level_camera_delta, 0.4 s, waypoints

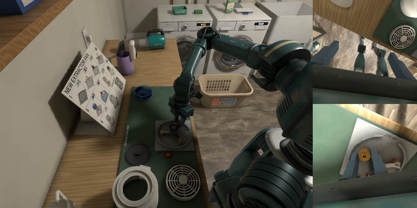R 95 655 552, 0 100 -1, 58 -1 -82, 29. L 138 448 90, 0 100 0, -25 0 97, 110. Base. Camera 709, -1 70 71, 100 2 0

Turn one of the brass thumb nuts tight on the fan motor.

R500500501501465500490 L500500500 B500500500
